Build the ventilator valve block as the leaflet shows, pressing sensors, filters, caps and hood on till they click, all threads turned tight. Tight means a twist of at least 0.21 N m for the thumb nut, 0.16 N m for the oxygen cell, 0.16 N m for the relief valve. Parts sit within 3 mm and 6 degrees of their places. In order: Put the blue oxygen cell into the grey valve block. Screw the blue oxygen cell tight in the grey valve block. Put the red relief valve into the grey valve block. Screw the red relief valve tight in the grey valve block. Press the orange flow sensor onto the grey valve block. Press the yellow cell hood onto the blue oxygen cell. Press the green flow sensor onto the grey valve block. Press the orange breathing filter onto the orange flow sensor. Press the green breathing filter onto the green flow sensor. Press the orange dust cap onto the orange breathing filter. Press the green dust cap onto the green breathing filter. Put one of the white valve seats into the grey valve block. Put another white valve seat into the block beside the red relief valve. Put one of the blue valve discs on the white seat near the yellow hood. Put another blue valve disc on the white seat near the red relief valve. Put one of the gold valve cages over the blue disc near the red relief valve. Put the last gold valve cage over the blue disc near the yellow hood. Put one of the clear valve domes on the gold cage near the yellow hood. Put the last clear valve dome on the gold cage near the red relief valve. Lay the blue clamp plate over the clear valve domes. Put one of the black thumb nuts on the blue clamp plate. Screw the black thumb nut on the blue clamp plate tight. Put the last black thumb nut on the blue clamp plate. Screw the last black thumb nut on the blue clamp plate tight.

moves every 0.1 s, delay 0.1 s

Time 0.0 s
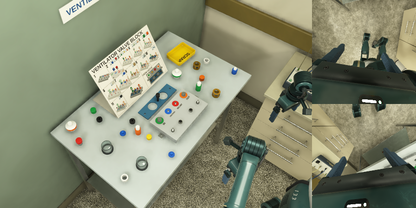C555 R633763420500600500412500453110e705721402 L576761354500600499589501546110e549726287

hold
R500498500 L500498500
R500494500e500494500 L500494500e500494500
R500487500e500486500 L500487500e500487500
R500481500e500480500 L500481500e500480500
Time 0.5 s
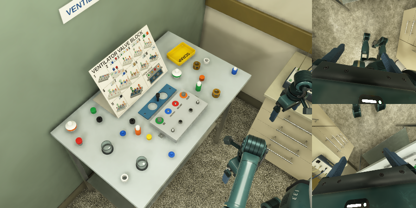C555 R633759420500600500412500453110e705718402 L576757354500600499589501546110e549724287

R500476500e500478500 L500476500e501478500
R500473500e499477499 L500473500e501476501
R500475500e499478500 L500475500e501477500
R500476500e500478500 L500477500e501478500
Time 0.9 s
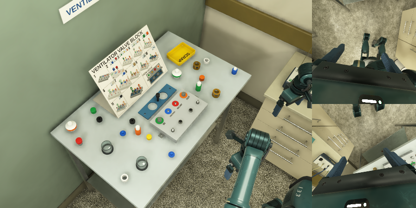C555 R633750420500600500412500453110e705709402 L576747354500600499589501546110e549714287

R500480500e500479500 L500480500e500479500
R500480500e500479500 L500480500e500479500
R500479500e500479500 L500479500e500479500
R500478500e500479500 L500478500e500479500
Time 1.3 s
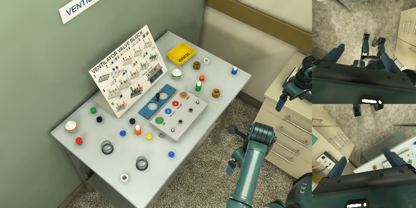C555 R633741420500600500412500453110e705700402 L576738354500600499589501546110e549705287

R500481500e500480500 L500480500e499480500
R500480500e500479500 L500479500e500479500
R500480500e500479500 L500480500e500479500
R500480500e500479500 L500480500e500479500
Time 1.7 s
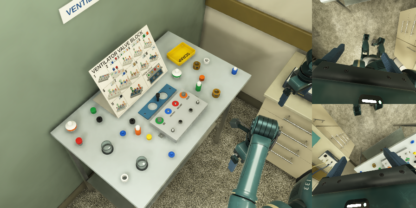C555 R633731420500600500412500453110e705691402 L576729354500600499589501546110e549697287

R500479500e500479500 L500480500e500479500
R500479500e500479500 L500479500e500479500
R500482500e501479501 L500482500e499480500
R500488500e502482501 L500488500e498483500
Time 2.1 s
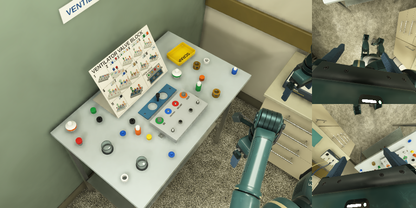C555 R633724420500600500412500453110e705683402 L576721354500600499589501546110e549688287

hold
hold
L500500500
hold
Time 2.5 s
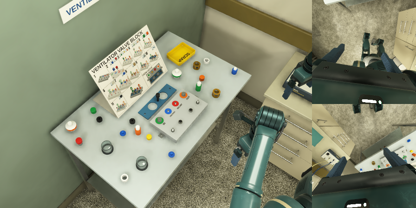C555 R633723420500600500412500453110e705680402 L576720354500600499589501546110e549686287

hold
B502501500
B509503502
B519506504
B530510507
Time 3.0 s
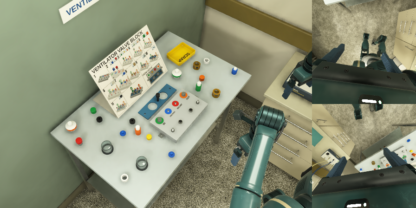C555 R631722421500600500412500453110e702680405 L575720354499600500588501547110e546686289

B539514509
B547517510
B554519512
B559521513
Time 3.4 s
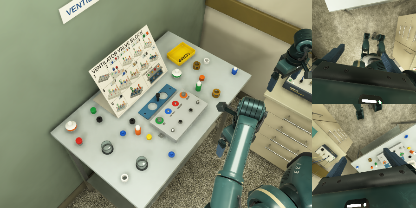C555 R615723432500600500413500450110e685680419 L560720365500600500587501549110e533686299

B564523514
B565523514
B566523515
B565523515
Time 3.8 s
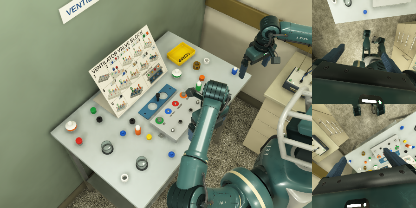C555 R589723450500600500415500447110e659680440 L537720380500600499585501553110e512686313

B563523514
B558521513
B552519511
B545516510
